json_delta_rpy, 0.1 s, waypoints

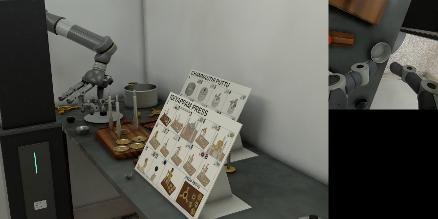R 71 -283 889, -13 40 -91, -28 86 42, 23, tips 0 -24 176, 30 125 157, 0 22 178, -30 125 157. Base. Camera -1766 257 1437, 86 -43 -29, -45 -89 -3

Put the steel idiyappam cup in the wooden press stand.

{"arm": {"position": {"x": 3.6, "y": 0.9, "z": -10.9}, "rotation": {"roll": -1.3, "pitch": 0.4, "yaw": -1.1}, "thumb": {"thumb_x": 0.0, "thumb_y": 0.1, "thumb_z": 0.1}, "index": {"index_x": 0.0, "index_y": -0.5, "index_z": -0.3}, "middle": {"middle_x": 0.0, "middle_y": 0.5, "middle_z": 0.8}, "ring": {"ring_x": 0.0, "ring_y": -0.2, "ring_z": 0.6}}, "base": {"forward": -0.2, "left": 0.0, "turn_left": 0.0}}
